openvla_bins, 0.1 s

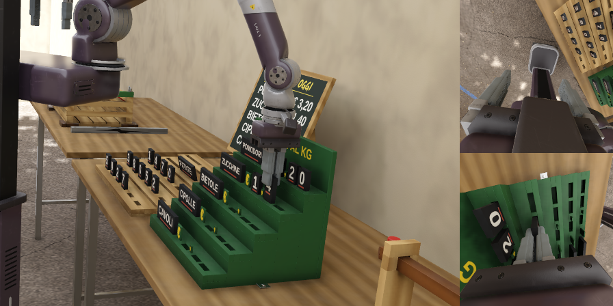R 88 55 1364, -9 97 22, -92 0 -40, 9. L -504 -365 1800, -10 97 22, 92 17 -34, 94. Base. Camera 545, 9 -97 -22

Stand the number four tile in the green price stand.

128 130 128 128 128 128 0 128 128 128 128 128 128 255 128 128 128
